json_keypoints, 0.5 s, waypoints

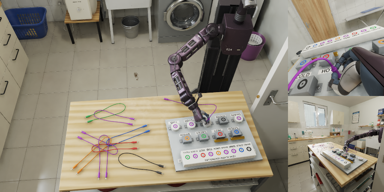R 611 -169 62, 8 85 -52, 99 -10 -2, 1, tips 14 29 90, 16 48 91, 5 38 53, -9 36 47, -19 35 43. Base. Camera 1495 -451 1427, -61 -8 -79, -9 100 -3
{"arm": {"points": [601.5, -271.3, 123.6, 600.2, -167.8, 62.0, 621.5, -169.9, 61.6], "thumb": [14.4, 28.9, 90.2], "index": [16.2, 48.4, 91.4], "middle": [5.3, 37.6, 52.8], "ring": [-8.9, 36.0, 46.6], "little": [-18.5, 34.8, 42.7]}, "base": [0.0, 0.0, 0.000]}

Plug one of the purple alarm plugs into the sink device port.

{"arm": {"points": [601.6, -271.5, 123.5, 601.0, -168.1, 61.9, 620.9, -170.1, 61.5], "thumb": [15.4, 34.9, 88.1], "index": [16.8, 41.5, 87.4], "middle": [5.3, 37.6, 52.7], "ring": [-8.6, 35.8, 46.7], "little": [-18.3, 34.8, 42.1]}, "base": [0.0, 0.1, 0.000]}
